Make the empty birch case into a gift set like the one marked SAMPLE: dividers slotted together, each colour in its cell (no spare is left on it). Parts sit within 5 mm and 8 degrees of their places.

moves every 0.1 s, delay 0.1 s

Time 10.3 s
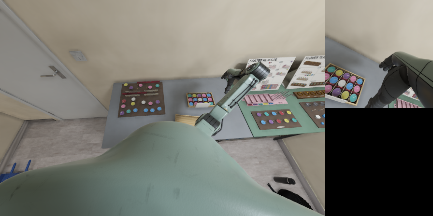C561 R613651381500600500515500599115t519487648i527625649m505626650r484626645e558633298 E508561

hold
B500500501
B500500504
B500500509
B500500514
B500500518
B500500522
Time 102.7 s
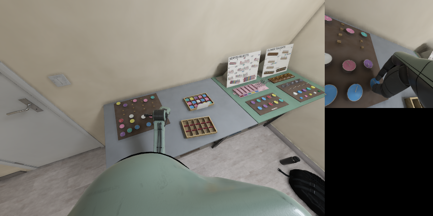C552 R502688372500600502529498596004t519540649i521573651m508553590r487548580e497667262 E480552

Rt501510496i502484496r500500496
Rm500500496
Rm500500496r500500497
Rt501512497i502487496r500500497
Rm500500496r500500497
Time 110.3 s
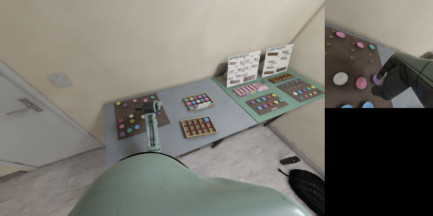C552 R484680379501600501523498597011t520535649i520578650m508552590r487548579e492664273 E480552

R489508501500499501500
R495505500
hold
hold
hold
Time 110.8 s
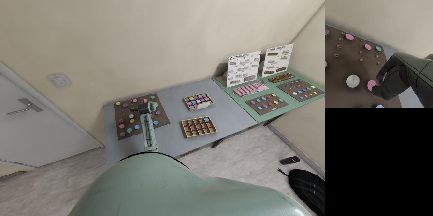C552 R478683380500600501521499598011t520535649i520578650m508552590r487548579e491664273 E480552

R501506500
R501513501501499500500
R500513500
R500509500
R500504500
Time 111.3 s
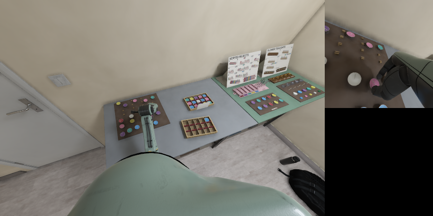C552 R478688380500600502521498598011t520535649i520578650m508552590r487548579e491665271 E480552

hold
R500500500
Rt500503500i500498500
Rt500506500i501495500
hold
Rt500506500i501495500
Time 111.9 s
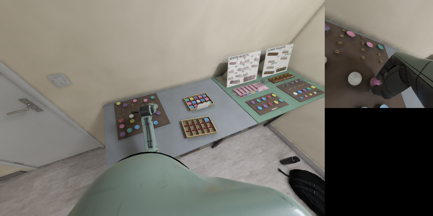C552 R478688380500600502521498598007t520538649i521575650m508552590r487548579e491665270 E480552

Rt500506500i500499500
R500501500t500506500
Rt500503499i500496499
Rt500506498i501491498m500500498r500500498
Rt501509496i502487496m500499496r500500496
Rt501510496i502487496
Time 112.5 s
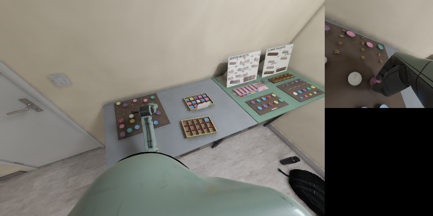C552 R478688380500600502521498598002t520542649i521575651m508552589r487548579e491665270 E480552

Rm500500496r500500496
Rm500500496r500500497
Rm500500496r500500497
Rm500500496r500501497
hold
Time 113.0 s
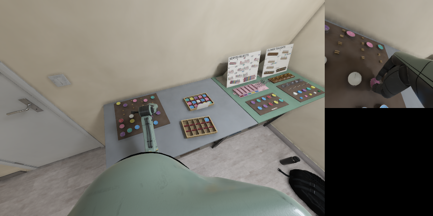C552 R478688380500600502521498598003t519541649i521574650m508552582r487549573e491665270 E480552

Rm500500496r500501497
hold
R500500500m500500497r500501497
R500495500
R501488500m500501498r500501498
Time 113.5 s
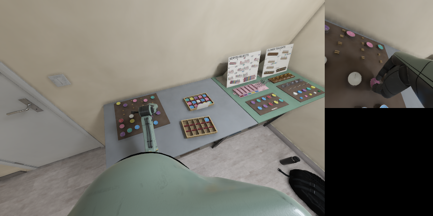C552 R478688380500600502521498598003t519541649i521574650m508552578r487550569e491665270 E480552

R505483500
R512481499500501500500
R525485497499503500500
R539490496499503500500
R547494495500503500500
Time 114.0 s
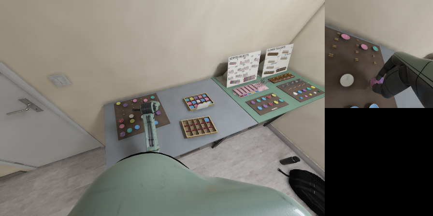C552 R484680379500600502523498597003t519541649i521573650m508553576r487551567e493664273 E480552

R551497494500504500500
R552498494500504500500
R553499494500504500500
R553500494499505499500
R553500494499505499500
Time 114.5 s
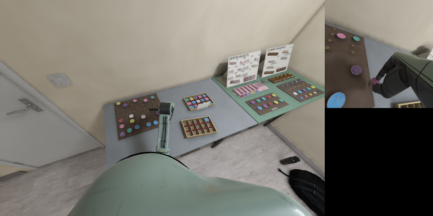C552 R512678376499600502529498596003t519541649i521573650m508553576r487551567e500665271 E480552

R552500495500504499500
R552500495500504499500
R553500494500504499500
R553500494500504499500
R552500494500504499500
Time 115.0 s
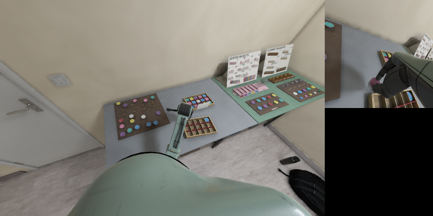C552 R544678372500600501537499593003t519541649i521573650m508553576r487551567e509663273 E480552

R552500494500504499500
R551500494500504500500
R549500495500504500500
R543501495500504499500
R534502496500503499500
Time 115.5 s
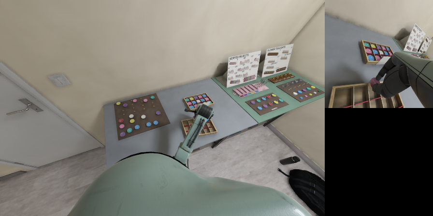C552 R570679369500600501543499590003t519541649i521573650m508553576r487551567e518661276 E480552

R523503497
R513503498500501499500
R506501500
hold
hold
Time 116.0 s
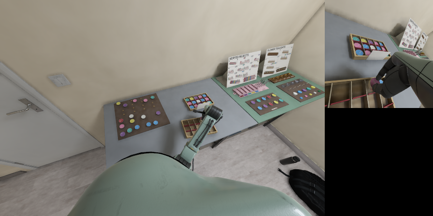C552 R582680368500600501546499589003t519541649i521573650m508553576r487551567e523659278 E480552

hold
R500504500
R500508500501500499500
R500512500
R500514501
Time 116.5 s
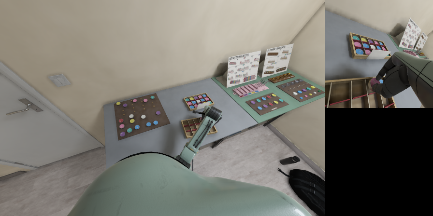C552 R582682368501600502546498589003t519541649i521573650m508553576r487551567e522659277 E480552

R499513500
R499510500m500501500r500501500
R500507500t501508498i502492498m500500502r500500503
Rt500501499i500497499m500499509r500497507
Rt500497500i500501500m500499507r500498509
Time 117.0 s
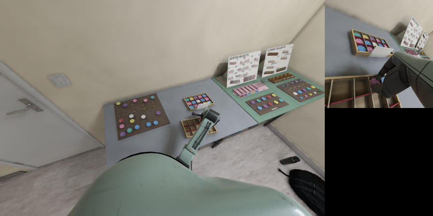C552 R582688368501600502546498589003t520541649i521573651m508553577r487551569e521660275 E480552

R500501500t499496500i499502500m499500510
Rr500500506
Rt499496500m500500505
Rt499495501i499503500m500500502
R500498500
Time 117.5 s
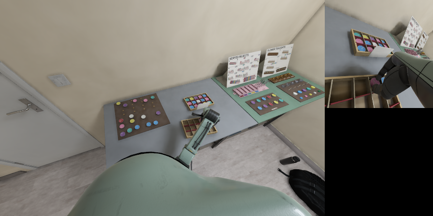C552 R582688368501600502546498589004t520540648i521574650m508552589r487549579e521660275 E480552

R499494500t499494501i500504500
R497487500
R492482502500499501500t500496500i500502500
R479482505500498501500t500499500
R465486508500497500500
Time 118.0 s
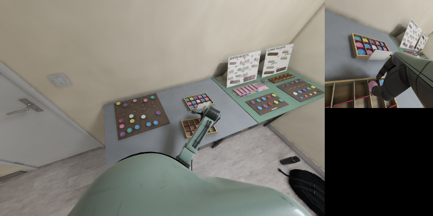C552 R579682369501600502545498589012t519533649i521577650m508552589r487549580e521660276 E480552

R455491510499496500500t500501500
R449494511499496500500
R447497511500496500500
R447499511500496501500
R448499511500496501500
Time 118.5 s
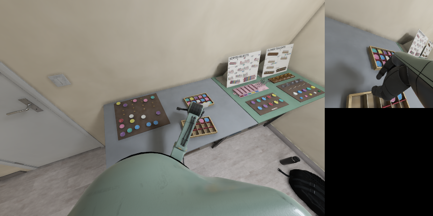C552 R553678375501600502539498592011t519534649i521577650m508552589r487549580e513662276 E480552

R447500511500495501500
R447500512500495501500
R447499512500496501500
R447500511500496501500
R448501511500496501500
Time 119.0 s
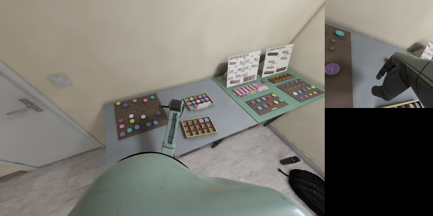C552 R523678381501600502531498595011t519534649i521577650m508552589r487549580e504663276 E480552

R448502511500496501500
R450503511500496500500
R457505509500496500500
R467508507500497501500
R479509504500498501500
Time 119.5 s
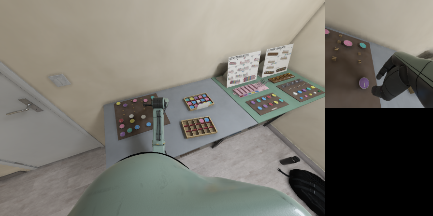C552 R497680387501600501525499597011t519534649i521577650m508552589r487549580e496662279 E480552

R489509502
R496505501
R499502500
hold
hold
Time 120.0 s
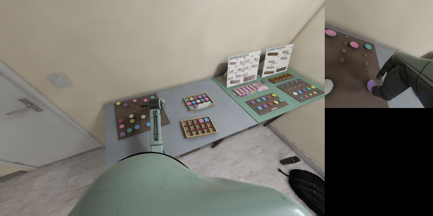C552 R492683388500600501524499597011t519534649i521577650m508552589r487549580e494662279 E480552

R501507500501499500500
R501513501
R500513500
R500509500
R500505500
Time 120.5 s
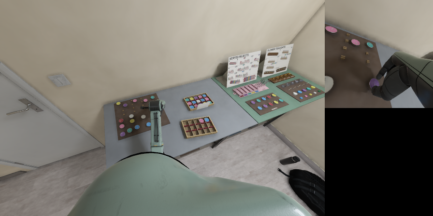C552 R493687388500600502523498597011t519534649i521577650m508552589r487549580e495663277 E480552

hold
hold
Rt500505500i500497500
Rt500506500i500495500
Rt500506500
Rt500506500i500499500
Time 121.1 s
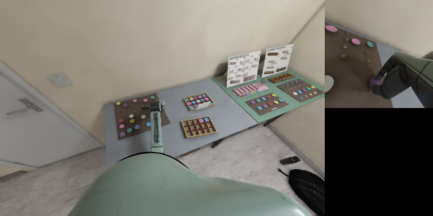C552 R493688388500600502523498597006t519538649i521575650m508552589r487549580e495663276 E480552

Rt500506500i500501500
Rt500501500i500498500
Rt501504498i501494498m500500499r500500499
Rt501507497i502489497m500500496r500500496
Rt501510496i502488496
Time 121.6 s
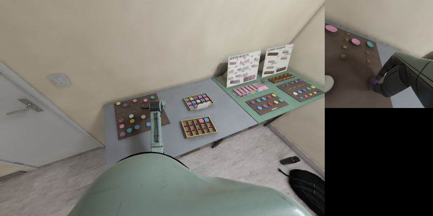C552 R493688388500600502523498597003t519541649i521574650m508552589r487549579e495663276 E480552

Rm500500496r500500496
Rt501511497m500500496r500500497
Rm500500496r500500497
Rm500500496r500500497
Rm500500496r500501497
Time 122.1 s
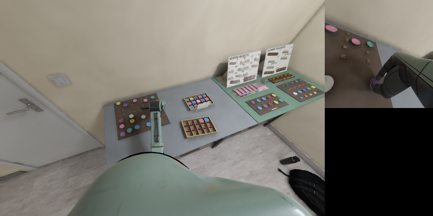C552 R493688388500600502523498597004t519540649i521574650m508553582r487549573e495663276 E480552

hold
Rm500500497r500501497
Rm500501497r500501497
R500497500
R500492500
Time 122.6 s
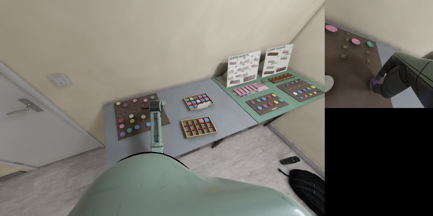C552 R493688388500600502523498597004t519540649i521573650m508553577r487550569e495663276 E480552

R502487499m500501499r500501499
R507482498500501500500
R517482496500502500500
R531487492500503500500
R542492489499504500500
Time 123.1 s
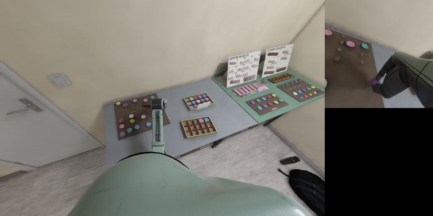C552 R498680386500600502525498597005t519540649i521573650m508555576r487551567e496663278 E480552

R548494487499504500500
R551497486500504500500
R551499486500505500500
R551500486500505499500
R551500486500505499500
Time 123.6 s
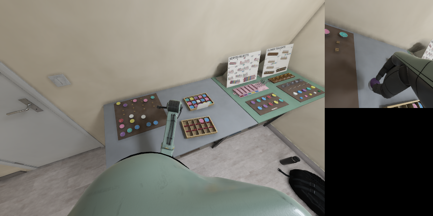C552 R525678379500600502533498594005t519540649i521573650m508555576r487551567e503663275 E480552

R552500486499505499500
R552500486499505499500
R551500486500505499500
R549501486500504500500
R545501488500504500500
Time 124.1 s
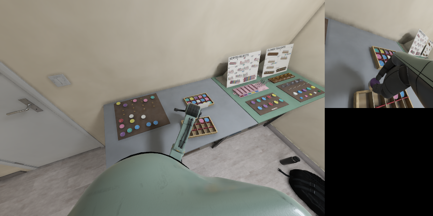C552 R554678371500600502541498591005t519540649i521573650m508555576r487551567e510663273 E480552

R538501490500504499500
R528502492500503499500
R518503495
R509502498500501499500
R503501499
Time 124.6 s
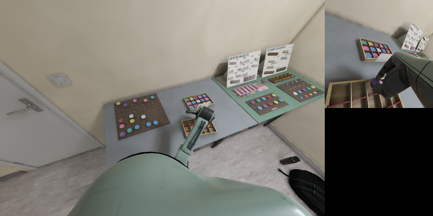C552 R571680367500600502545498589005t519540649i521573650m508555576r487551567e517662274 E480552

hold
hold
hold
R500504500
R500509499499500500500
R499513499
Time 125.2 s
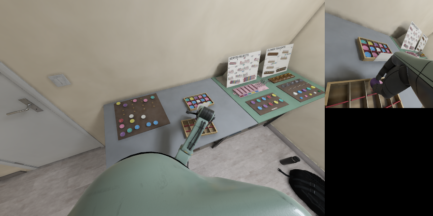C552 R571680366501600502546498589005t519540649i521573650m508555576r487551567e517662273 E480552

R499514500
R500513500
R500510500i501489497
R500506499t501508498i501492498m500500502r500499503
Rt501502499i500498499m500498508r500499506
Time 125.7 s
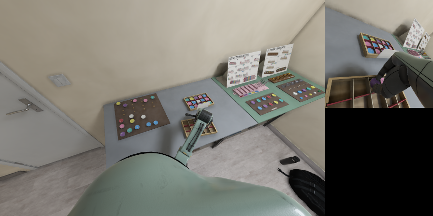C552 R571687366501600501546499589005t519540649i521573650m508555576r487551567e515663271 E480552

R500501500t501497500i500501500m500499508r500497511
Ri500502500r500498509
Rt500496500m500500503r500499506
Rt500496500m500500503
Ri499503500r500500501
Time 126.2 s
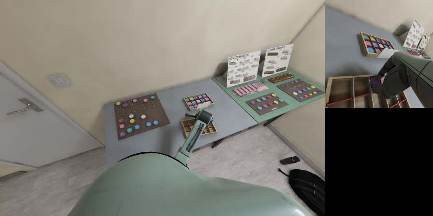C552 R571688366501600501546499589005t520539648i521574650m508553585r487549579e515663271 E480552

Rt499495501m500500503
hold
Ri499504501m500500502
R500500500t499495501m500500502
R500497500t499494501
R498491500i499504501
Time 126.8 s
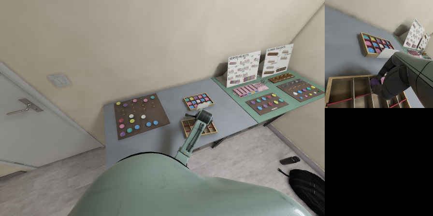C552 R571688366501600501546499589006t520539648i521574650m508553589r487548580e515663271 E480552

R495484500
R486481500500498500500t500497500i500502500
R471484501500496500500t500501500i500501500
R458489501500495500500
R449493501500495500500i500499500
